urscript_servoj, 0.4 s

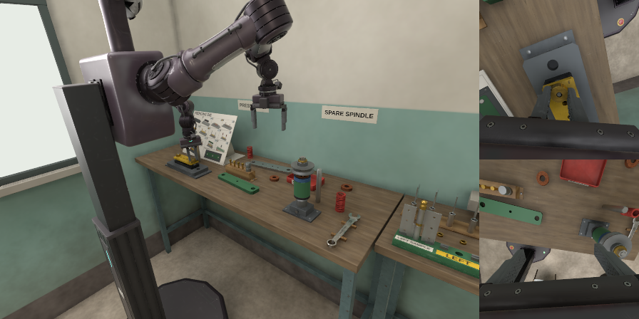R joints 136 54 -132 115 -77 22 -51, 437 -274 318, 0 0 -100, 26 -97 0, 110. L joints 93 51 -125 111 -58 -10 -147, 395 232 83, 0 0 -100, -91 42 0, 25. Torso joints 869. Base. Camera -292 -857 561, 64 67 -37, 70 -71 -8
servoj([2.3762, 0.9346, -2.2964, 2.0029, -1.3493, 0.3880, -0.8875]) # right
rq_move(0) # right
servoj([1.6241, 0.8818, -2.1888, 1.9370, -1.0096, -0.1660, -2.5740]) # left
rq_move(197) # left
set_torso([0.869])
set_base([0.000, 0.000, 0.0000])

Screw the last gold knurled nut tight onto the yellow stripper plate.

servoj([1.6123, 0.8842, -2.1687, 1.9377, -1.0271, -0.1752, -2.4874]) # left
rq_move(162) # left
set_base([0.000, 0.000, 0.0004])
